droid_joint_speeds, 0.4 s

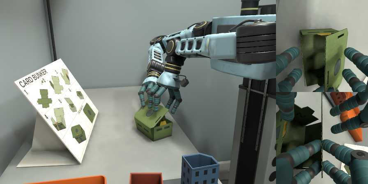R joints 59 66 -87 127 -141 19 -124, 459 -65 902, 51 71 -48, 63 8 78, 0, tips 18 -6 130, 19 6 130, -19 6 130, -19 -6 130. L joints 91 18 -98 109 -109 86 99, 434 1 906, 31 4 -95, 94 11 31, 63, tips 19 39 131, 19 -40 131, -19 -39 131, -19 40 131. Torso joints 666. Base. Camera 804 670 1204, -36 -88 -29, -92 39 -2

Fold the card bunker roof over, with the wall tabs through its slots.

[-0.01, 0.01, 0.00, 0.01, -0.01, 0.00, 0.00, 1.00, 0.000, 0.000, 0.000, 0.000, 0.000, 0.000, 0.000, 0.000, 0.000, 0.000, 0.000, 0.000, -0.01, -0.01, -0.01, -0.02, -0.01, -0.01, -0.01, 0.43, 0.000, 0.000, 0.000, 0.000, 0.000, 0.000, 0.000, 0.000, 0.000, 0.000, 0.000, 0.000, 0.000, 0.000, 0.000, 0.000]
